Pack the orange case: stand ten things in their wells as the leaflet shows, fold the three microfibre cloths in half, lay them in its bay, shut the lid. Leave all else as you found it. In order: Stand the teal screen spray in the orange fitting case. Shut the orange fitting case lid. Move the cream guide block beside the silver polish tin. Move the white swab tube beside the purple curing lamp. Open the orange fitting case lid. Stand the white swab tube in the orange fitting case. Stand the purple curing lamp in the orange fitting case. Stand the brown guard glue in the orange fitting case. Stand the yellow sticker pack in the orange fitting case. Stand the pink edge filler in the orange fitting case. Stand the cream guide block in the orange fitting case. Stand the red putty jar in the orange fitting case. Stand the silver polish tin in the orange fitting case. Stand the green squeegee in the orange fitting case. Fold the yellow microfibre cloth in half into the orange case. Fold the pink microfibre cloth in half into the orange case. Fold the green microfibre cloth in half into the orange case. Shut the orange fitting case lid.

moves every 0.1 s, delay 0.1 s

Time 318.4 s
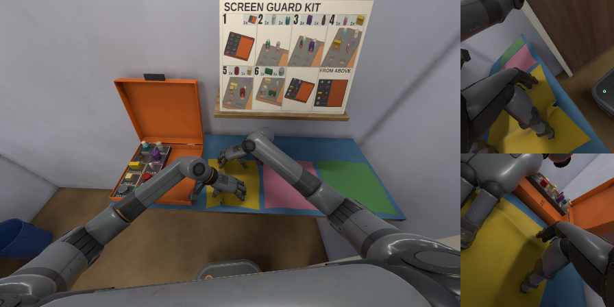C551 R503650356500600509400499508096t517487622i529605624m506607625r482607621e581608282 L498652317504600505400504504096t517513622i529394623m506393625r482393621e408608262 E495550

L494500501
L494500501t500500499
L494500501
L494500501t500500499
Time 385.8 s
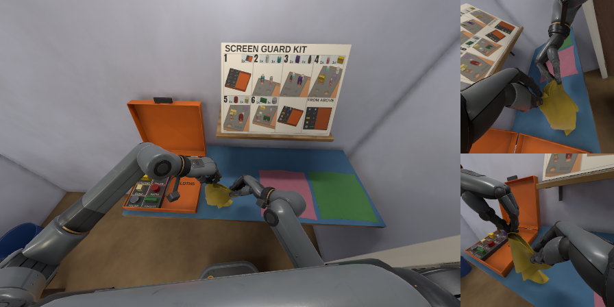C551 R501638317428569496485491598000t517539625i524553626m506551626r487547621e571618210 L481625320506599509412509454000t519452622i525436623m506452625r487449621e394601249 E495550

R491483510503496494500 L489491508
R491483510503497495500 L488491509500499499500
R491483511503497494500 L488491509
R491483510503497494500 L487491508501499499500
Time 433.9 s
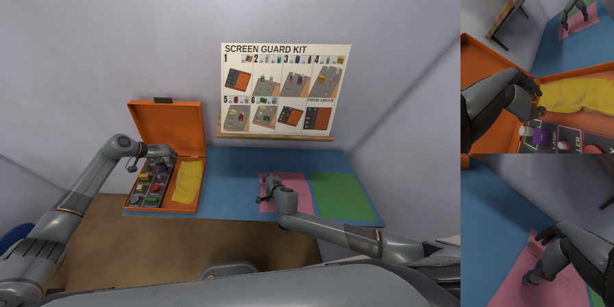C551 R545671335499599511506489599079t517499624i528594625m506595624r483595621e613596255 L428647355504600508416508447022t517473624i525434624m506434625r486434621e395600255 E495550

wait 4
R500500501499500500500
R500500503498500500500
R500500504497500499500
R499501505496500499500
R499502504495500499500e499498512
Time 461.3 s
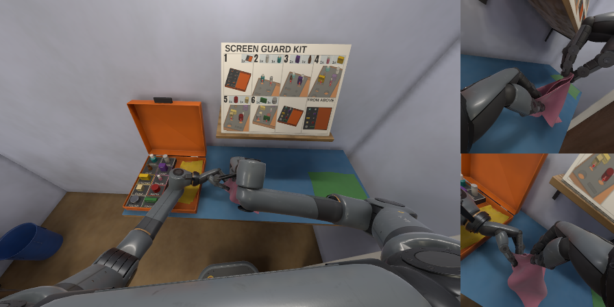C551 R504635332490599500495500600000t516537625i524552625m506551626r487548621e596600280 L498657333580537453449500414000t517465625i524450625m506450626r487450621e428620253 E495550

hold
hold
R500498500500500501500 L498498500500500501500
R499495500500499501500 L496495501501500502500
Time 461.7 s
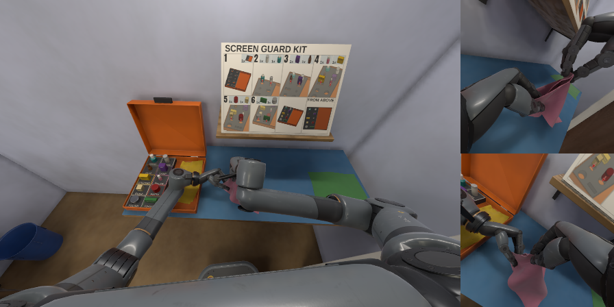C551 R504635332489599500495500600000t516537625i524552625m506551626r487548621e596600280 L497657333580538453449500414000t517465625i524450625m506450626r487453621e428620252 E495550

R499493500500499501500 L493491501502500503500
R498491501500498502500 L490489501502500504500
R497489501500498502500 L488486501503500505500
R497489500500498502500 L487484501503500505500
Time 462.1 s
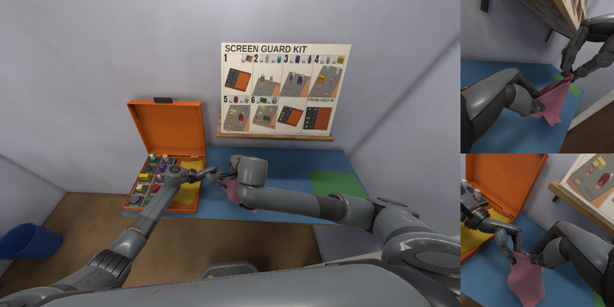C551 R502632332487599499493500600000t516538625i524552625m506551626r487548621e597599280 L493652333577544455449500414000t517465625i524450625m506450626r487453621e423619251 E495550

R496488500500498503500 L486483501503500505500
R496489500499498503500 L486483501504500505500
R495489500499498502500 L486483501504500505500
R494489500500497502500 L486483501503500506500
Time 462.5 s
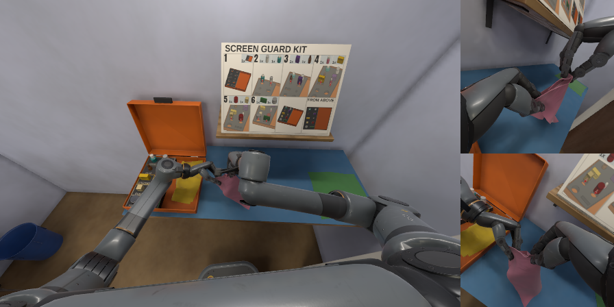C551 R501628332483599498490500600000t516538625i524552625m506551626r487548621e597599281 L488646333574552457450501414000t517465625i524450625m506450626r487453621e418618250 E495550

R494490500500497503500 L486484501503501506500e488495500
R493490500500498503500 L486484501503501505500
R492490500500498502500 L485484501503500505500
R492490501500498502500 L485483501503500505500
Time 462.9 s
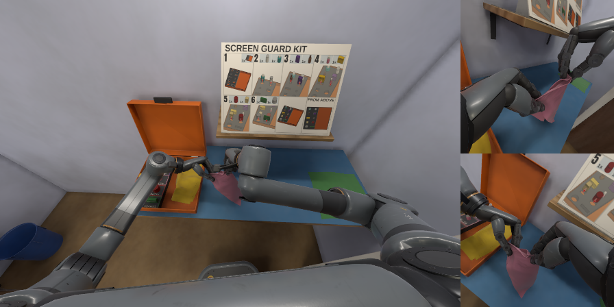C551 R497623332479598497486500599000t516538625i524552625m506551626r487548621e595598283 L481638334569561460449500414000t517465625i524450625m506450626r487453621e410614249 E495550

R491491501500498503500e497497506 L485484500503500506500
R491491500500497503500 L485484500504500506500
R491490500500497502500 L486483500504501505500
R491489500500498501500 L486483500503501505500
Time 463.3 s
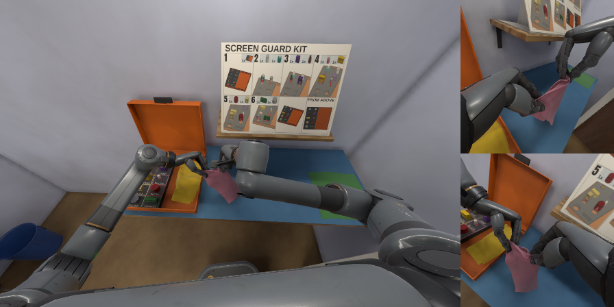C551 R493619332476597496483499598000t516538625i524552625m506551626r487548621e594598285 L475632334564568463450500414000t517465625i524450625m506450626r487453621e406611249 E495550

R490490500500498501500 L485482501503501505500
R490490500500498501500 L485482500503501505500
R490490499500498502500 L485481499503501505500
R490490499500498502500 L485480499503500505500e491492500
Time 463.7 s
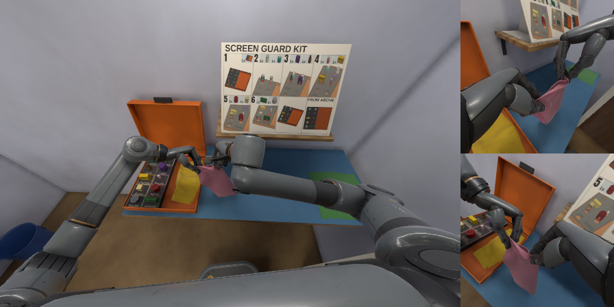C551 R488614332473596495479499598000t516538625i524552625m506551626r487548621e590598288 L468624334557575466448500414000t517464625i524449625m506450626r487453621e399606250 E495550

R490490499500497501500 L485480499504501505500e502501500
R489490499500497501500 L485481498504501506500e515512500
R488492499500498501500 L484483499503501506500e514511501
R488493499500498501500 L484484499502500505500e504503502
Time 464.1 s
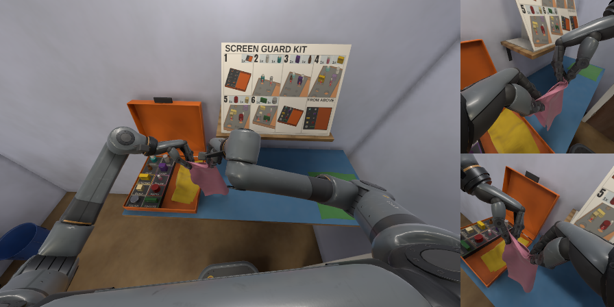C551 R483610331471596495476498597000t516538625i524552625m506551626r487548621e587597291 L462617334551581470448501415000t517464625i524449625m506450626r487453621e401608249 E495550

R487494499500498502500 L484484498503501505500e496497502
R486494499500498502500 L483486498503501505500
R486496498500498501500 L483488498503501505500
R485498498500498501500 L483490498503501505500
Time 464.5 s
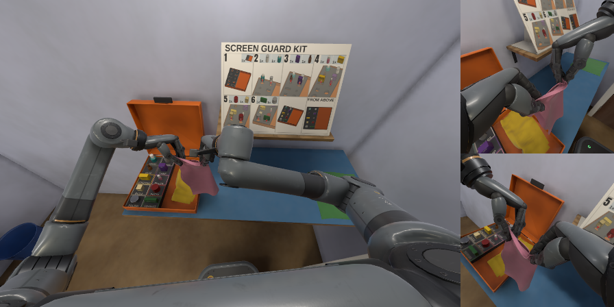C551 R476607331469595494472497596000t516538625i524552625m506551626r487548621e581597295 L455610333543586473447500415000t517464625i524449625m506450626r487453621e399606250 E495550

R485499498500498501500 L483493497503501505500
R484501498500498501500 L482495497503501505500
R482502497500498501500 L480497497503501504500
R480502496500498501500 L478499496
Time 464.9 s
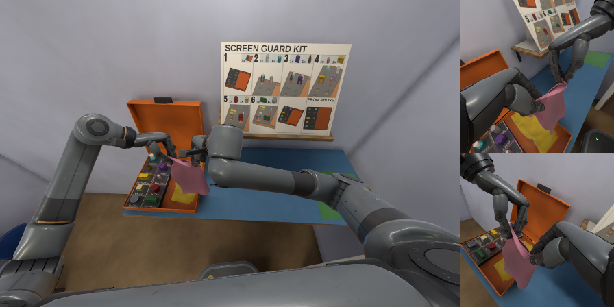C551 R469607330467594493469497595000t516538625i524552625m506551626r487548621e577598296 L448608332537590477446500416000t517464625i524449625m506450626r487453621e396604248 E495550

R479503495500498501500 L477500495501501502500
R478504494 L476501494501501502500
R479504493499498500500e484499505 L477501493501501502500
R481504492499498500500e487499504 L479501492501501502500
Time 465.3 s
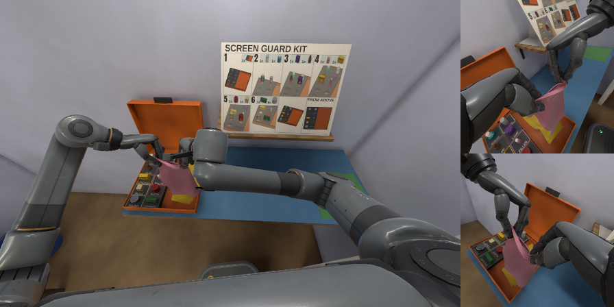C551 R459608327466594492467496594000t516538625i524552625m506551626r487548621e569598298 L438608329534592478446500416000t517464625i524449625m506450626r487453621e393602244 E495550

R485504493500499501500e489500502 L482501492501501502500
R489504493500499501500 L487502493
R493507494 L491506495501500501500
R496511495 L493509496501500501500
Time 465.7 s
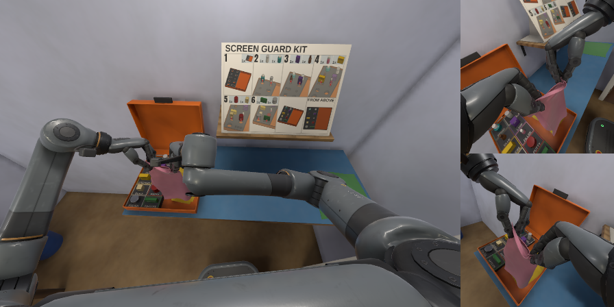C551 R452609324464593490465496593000t516538625i524552625m506551626r487548621e563599299 L431610326531593480445500416000t517464625i524449625m506450626r487453621e391601238 E495550

R498511496 L495509496501500501500
R499508498 L497507497
R501506499
hold
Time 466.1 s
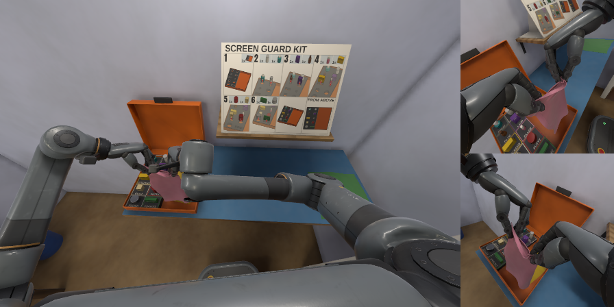C551 R451612323464593490465496594000t516538625i524552625m506551626r487548621e563600298 L430613325530593480445500416000t517464625i524449625m506450626r487453621e391602236 E495550

hold
hold
hold
hold
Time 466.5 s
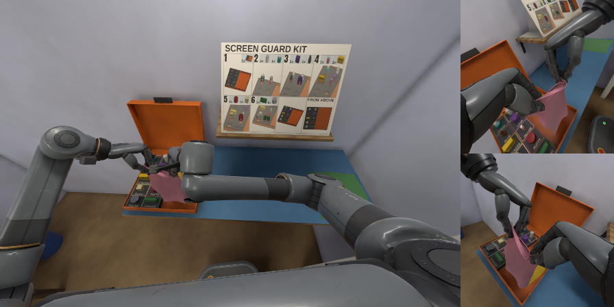C551 R451613323464593490465496594000t516538625i524552625m506551626r487548621e563600298 L430613325530593480445500416000t517464625i524449625m506450626r487453621e391602235 E495550

hold
hold
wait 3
R501505500500500499500 L499504500
R501509500 L499508501e504504499
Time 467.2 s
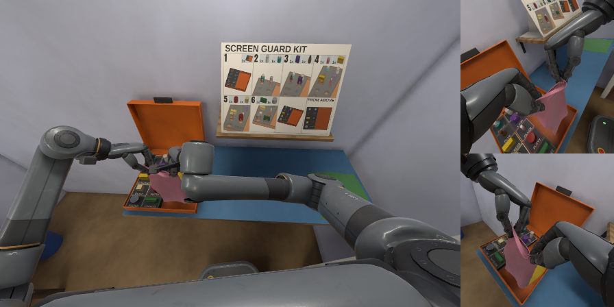C551 R451613323464593490465496593000t516538625i524552625m506551626r487548621e563600298 L430613325530593481445500416000t517464625i524449625m506450626r487453621e392602235 E495550

R502514500501500499500 L499512501e505506498
R502517502502500499500 L500515502501500500500
R502520503502500498500 L500519503
R502523503502500498500 L499521504501500500500
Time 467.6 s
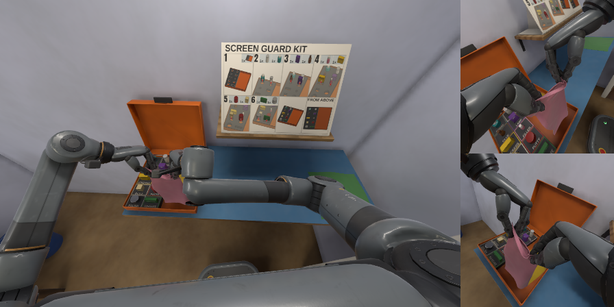C551 R451618323465593492464495593000t516538625i524552625m506551626r487548621e564602296 L430619325530594481445501416000t517464625i524449625m506450626r487453621e394604234 E495550

R501523505502501499500 L499521506
R502522507502501499500 L500520508502500500500
R502521510503501499500 L500519511503500500500
R503519514503501499500 L500518513503500500500
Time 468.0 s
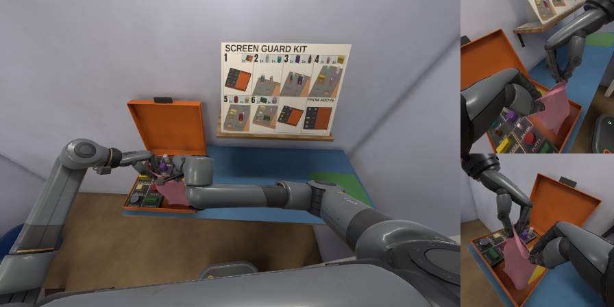C551 R451627326466594495465492593000t516538625i524552625m506551626r487548621e565604294 L430628328530594483445502416000t517464625i524449625m506450626r487453621e396607234 E495550

R503519516503501499500e503499500 L501517516503500501500
R502519517503501500500 L501517518503500501500
R502518517503501500500 L500517517503500500500
R503518516503501499500 L500516516503500500500
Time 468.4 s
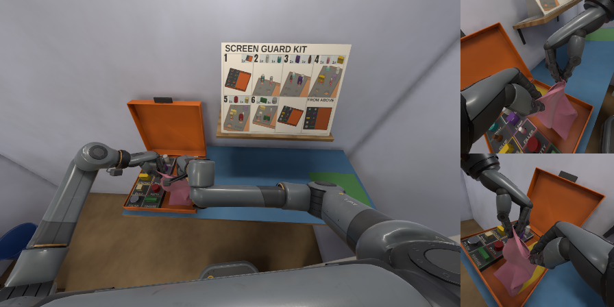C551 R451635333466594500466488593000t516538625i524552625m506551626r487548621e565604294 L431635335529595487445505417000t517464625i524449625m506450626r487453621e398608238 E495550

R503518515503501499500 L501516516503500501500
R502518515503501499500 L501516516503500501500
R502518516503501499500 L501517516503500500500
R502518516503501499500 L500516516
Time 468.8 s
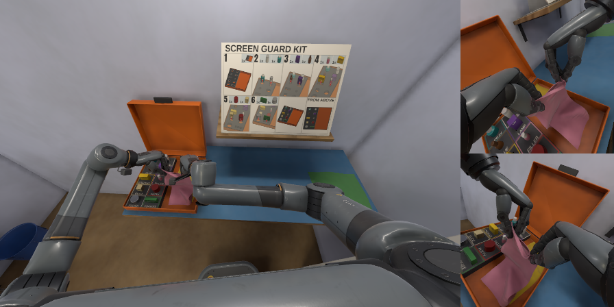C551 R452642340467594505467484593000t516538625i524551625m506551626r487548621e564605293 L431642342528595491445508417000t517464625i524449625m506450626r487453621e401610243 E495550

R503518516503502499500 L501516516502500500500
R503518516503502500500e496500500 L501516516503500500500
R502517516503501500500e496500501 L501516516503500501500e511505511
R502517517503501499500 L501516516503500501500
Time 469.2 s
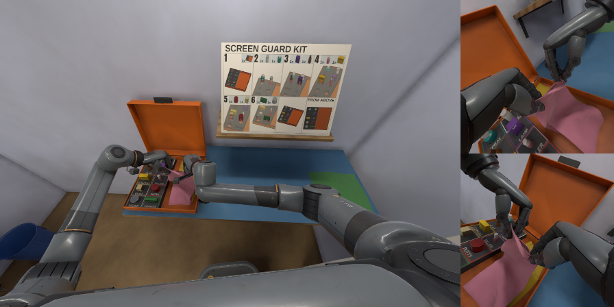C551 R452649347467594509469480593000t516538625i524552625m506551626r487548621e562605293 L431649349528596494445511417000t517464625i524449625m506450626r487453621e405611248 E495550

R503517517503501499500 L501516516503500500500
R503517517503501500500 L501515517503500500500
R502517516503501500500 L501515516503500500500
R503517516503502499500 L501515516503500501500
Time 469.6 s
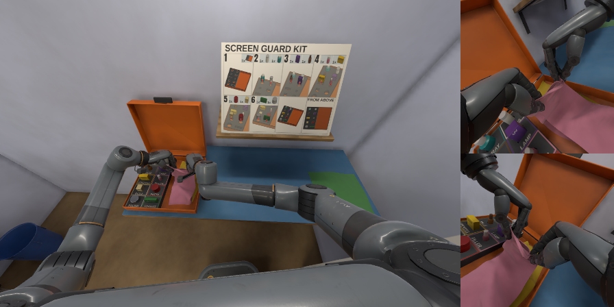C551 R452654354468594513469476592000t516538625i524551625m506551626r487548621e559606293 L431655355528596497445514418000t517464625i524449625m506450626r487453621e408612252 E495550

R503517516504502500500 L502515516503500501500
R502517517504501500500 L502514517
R502516516503501500500 L501514516502500500500
R503514515503501500500 L501513514503500500500
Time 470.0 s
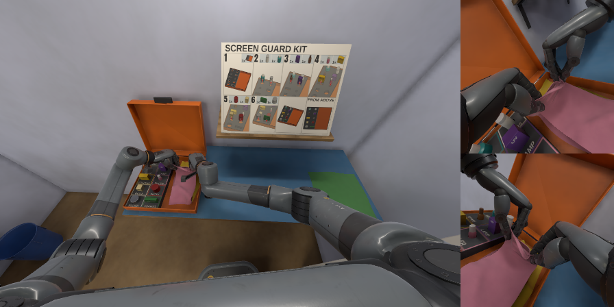C551 R453662362468593519471471591000t516538625i524551625m506550626r487548621e553607291 L432662364527596501445517418000t517464625i524449625m506450626r487453621e412611261 E495550

R502513512503501500500 L500511512
R502511510 L501508510502499501500
R502508508501501500500e493498501 L501506507
R502506506e495498501 L500505505
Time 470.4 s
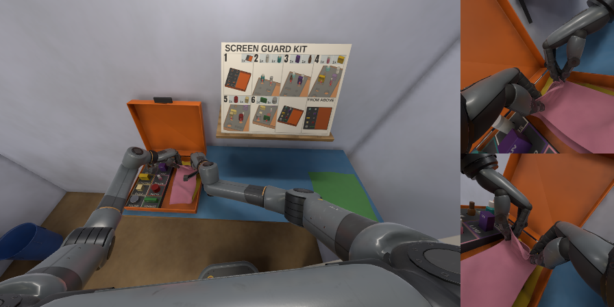C551 R453667368468592522472468591000t516538625i524551625m506550626r487548621e550607291 L432667369527596504445519418000t517464625i524449625m506450626r487453621e415610265 E495550

Re497500500
R501501500501500500500
hold
hold
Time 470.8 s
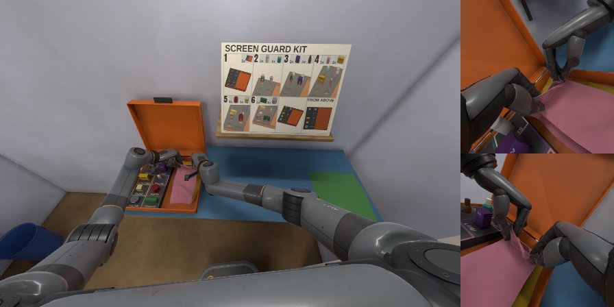C551 R453668369468592524473467590000t516538625i524551625m506550626r487548621e549607290 L432668370527596504445519418000t517464625i524449625m506450626r487453621e415610266 E495550

hold
Li499508497r500499500
Rt501507497i500498499m500500498r500505500 Lt501492497i500502499m500499498r500495501
Rt501497499i501508501m500509499r499509500 Lt500502498i501495499m500489500r499490500
Rt501490499i501509499m500515499r498520502 Lt500508499i501487500m500487500r498479502
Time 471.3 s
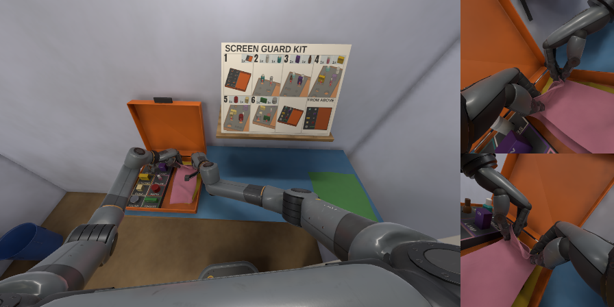C551 R453668369468592524473467590000t516538624i524553625m506553625r487552621e549607290 L432668370527596504445519418000t517464624i524448625m506448625r487448621e415610266 E495550

R500500500t501488500i501515500m500514500r499514500 Lt500510499i501484500m500484500r499485500
Rm500510500r499510499 Lt500509500i501486500m500490499
Rt500496500i501507500m500504500 Lt500504500i501494500m500495499r500497499
hold
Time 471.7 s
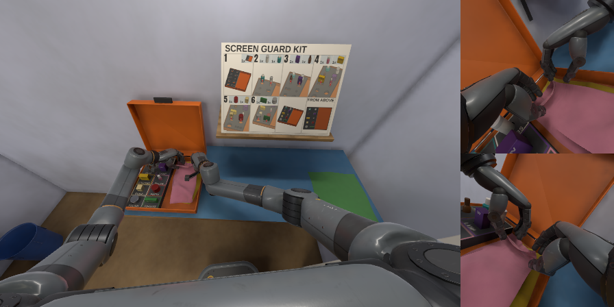C551 R453668369468592524473467590023t517527624i525567625m506567625r486566621e549607290 L432668370527596504445519418023t517473623i525433625m506433625r486434621e415610266 E495550

Rr500501500
hold
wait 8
R500493500 L500495500
R500485500 L500489501
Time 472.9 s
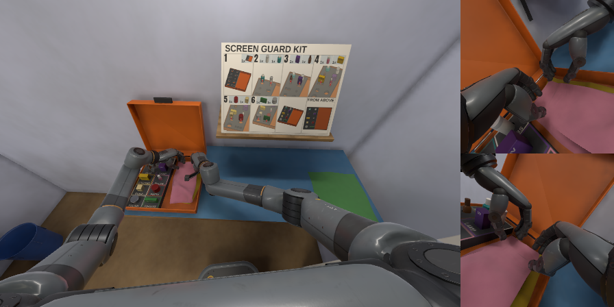C551 R453668369468592524473467590024t517527624i525567624m506567625r486567621e550607291 L432668370527596504445519418024t517474624i525433625m506433624r486432621e415610266 E495550

R501479499500501499500 L500484501
R502477498499501499500 L500480500
R504477496498502499500e513493508 L500479499499501500500
R507477493498502498500 L500479497498502499500
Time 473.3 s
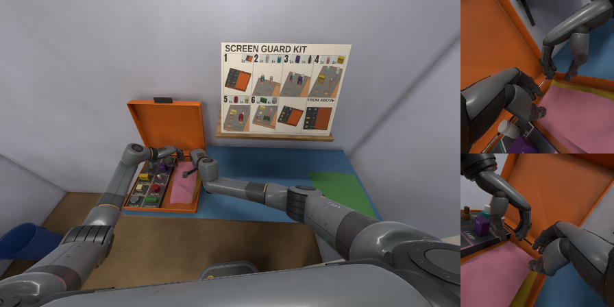C551 R454659368469592523474468591024t517527624i525567624m506567625r486567621e554605293 L432660370527596504445519419024t517474624i525433625m506433624r486432621e412609265 E495550

R513479488498503497500 L499479494497502498500
R519481483497503498500 L499480489496502498500
R524483478497503498500 L500481483495502498500
R528486476498503497500e530500494 L500482480495502498500e493501489
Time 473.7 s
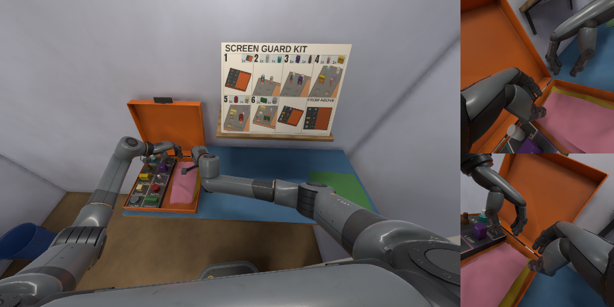C551 R461650362473594521477472593024t517527624i525567624m506567625r486567621e564605293 L432651366529596499443516419024t517474624i525433625m506433624r486432621e408607262 E495550

R527491477498503498500e528500493 L500485481496502499500
R524495480498502498500 L500489483497502499500
R519498484 L499493487497502499500
R513499489499501499500 L499496491
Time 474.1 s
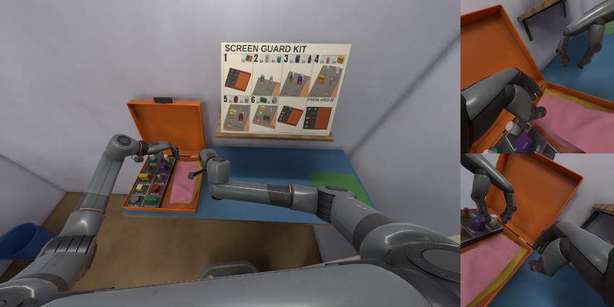C551 R472646353476595520479475595024t517527624i525567624m506567625r486567621e575605290 L432645358530595492441512420024t517474624i525433625m506433624r486432621e405608258 E495550

R507501494 L500497495
hold
hold
R500500500
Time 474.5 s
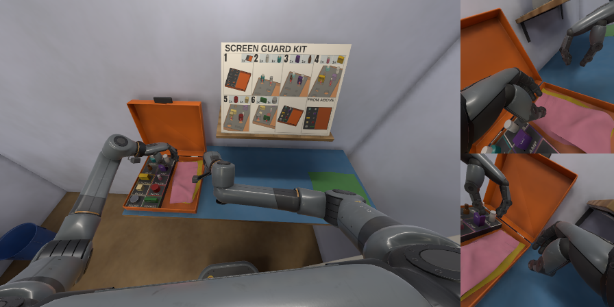C551 R474646350477595519480476595024t517527624i525567624m506567625r486567621e576605289 L432644356531595491441512420024t517474624i525433625m506433624r486432621e405608257 E495550

L500500500
L498501498502501498500
L497503495504503497500
L495504492506505496500
L494505490507506495500
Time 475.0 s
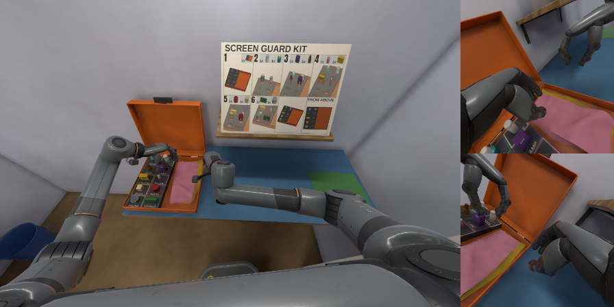C551 R474646350477595519480476595024t517527624i525567624m506567625r486567621e576605289 L431645355533594493439515422024t517474624i525433625m506433624r486432621e405609256 E495550

L493506489508507495500
L493506488510507494500
L493507487510508493500
L492507487509508493500
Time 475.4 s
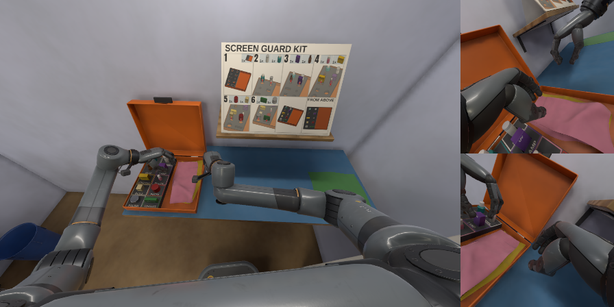C551 R474646350477595519480476595024t517527624i525567624m506567625r486567621e576605289 L428648350541591503433532433024t517474624i525433625m506433624r486432621e407612251 E495550

L492506488509508494500
L493507488510507494500
L493507488510508493500
L493507488510508493500
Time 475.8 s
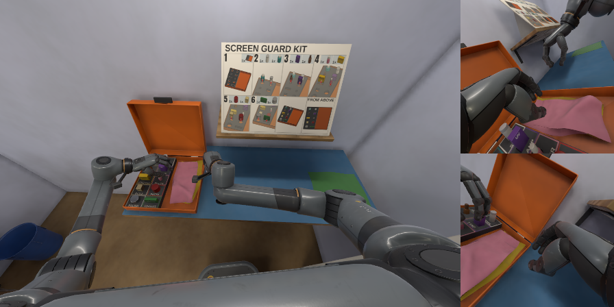C551 R474646350477595519480476595024t517527624i525567624m506567625r486567621e576605289 L425650345551585511430548447024t517474624i525433625m506433624r486432621e409613249 E495550

L493506488510508494500
L492507488509508494500
L492506489509508494500
L493506489509507494500
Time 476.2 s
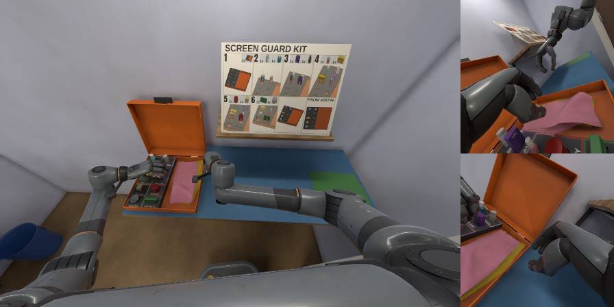C551 R474646350477595519480476595024t517527624i525567624m506567625r486567621e576605289 L423653340559579516430560462024t517474624i525433625m506433624r486432621e409613251 E495550

L494506490508507495500
L495505492507506496500
L496504494505504497500
L498502496503503498500
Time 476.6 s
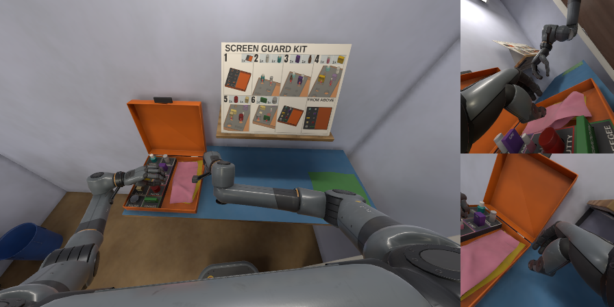C551 R474646350477595519480476595024t517527624i525567624m506567625r486567621e576605289 L420655336568571520432571479024t517474624i525433625m506433624r486432621e409611255 E495550

L499501497
hold
hold
hold
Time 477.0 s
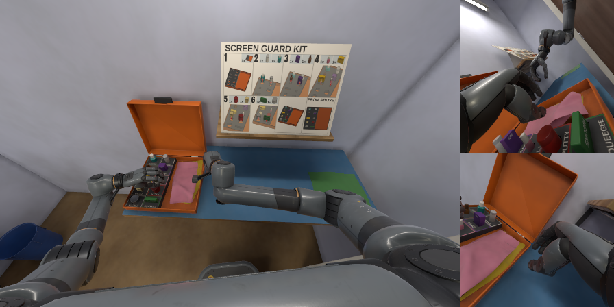C551 R474646350477595519480476595024t517527624i525567624m506567625r486567621e576605289 L419655335569570519433572481024t517474624i525433625m506433624r486432621e408611256 E495550

R501500501
R505501502499501500500
R512503505497502500500e505503493
R521506508495503500500e507507487
R531509510494504499500e511509482
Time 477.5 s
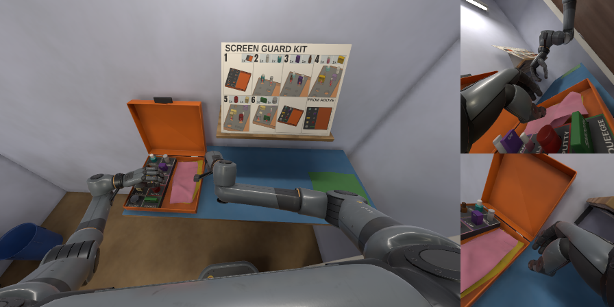C551 R478647352477596517482479596024t517527624i525567624m506567625r486567621e579607286 L419656335569570519433572481024t517474624i525433625m506433624r486432621e409611256 E495550

R542512511493505499500e514510477
R553515512492505499500e516511471
R563518511491506499500e518511466
R573520507491507499500e519510462
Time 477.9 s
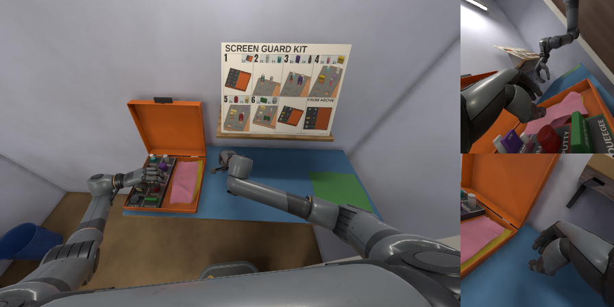C551 R498653356480598507488491599024t517527624i525567624m506567625r486567621e586611274 L419656335569570519433572481024t517474624i525433625m506433624r486432621e409611256 E495550

R582521502492506498500e520507459
R590521496493506497500e520504456
R595520489493506497500e519501454
R598518483494506496500e518497454
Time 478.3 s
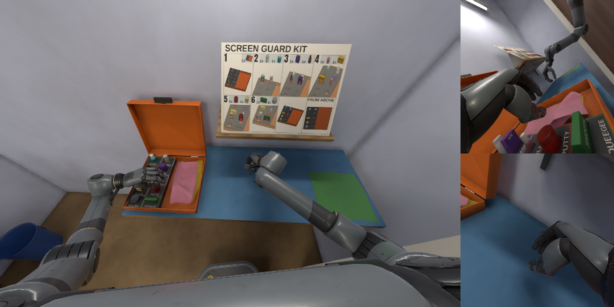C551 R535662356482598497498503600024t517527624i525567624m506567625r486567621e595613254 L419656335569570519433572481024t517474624i525433625m506433624r486432621e408611256 E495550

R597513477496505495500e517493455
R595507472497504494500e516491457
R588502469497503493500e514489460
R579498469498502493500e512487465
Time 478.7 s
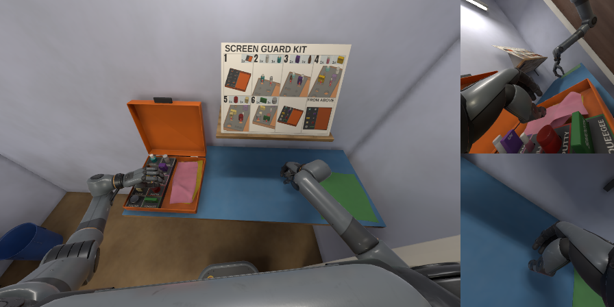C551 R577666346488599492505509599024t517527624i525567624m506567625r486567621e602609235 L419655335569570519433572481024t517474624i525433625m506433624r486432621e408611256 E495550

R568495470499501493500e510486470
R557493474499501493500e507487475
R544493479499500494500e505490481
R531494484499500496500e504492487
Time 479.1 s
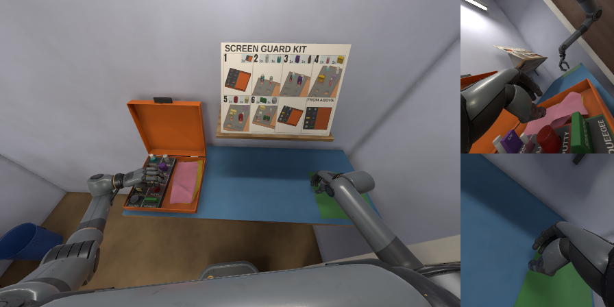C551 R606664334498600490507510599024t517527624i525567624m506567625r486567621e606604224 L419656335569570519433572481024t517474624i525433625m506433624r486432621e408611256 E495550

R517496491499500497500e503496493
R506498497
hold
hold
